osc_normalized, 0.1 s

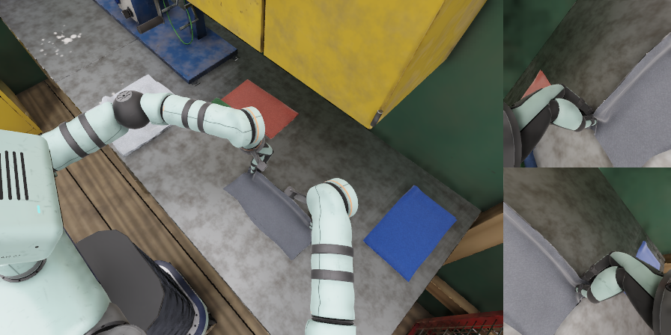R 576 -279 27, -38 -1 -92, 92 0 -38, 0, tips 15 30 103, 18 41 105, 4 35 104. L 576 -67 27, -38 0 -93, -93 0 38, 0, tips 11 -33 104, 18 -41 105, 4 -40 105. Camera 302 -350 738, 33 36 -87, 73 -69 -1

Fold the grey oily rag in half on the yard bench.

[0.000, 0.000, 0.000, 0.000, 0.000, 0.000, 1.00, 0.000, 0.000, 0.000, 0.000, 0.000, 0.000, 0.000, 0.000, 0.000, 0.003, -0.001, -0.004, 0.000, 0.000, 0.000, 1.00, 0.000, 0.000, 0.000, 0.000, 0.000, 0.000, 0.000, 0.000, 0.000]
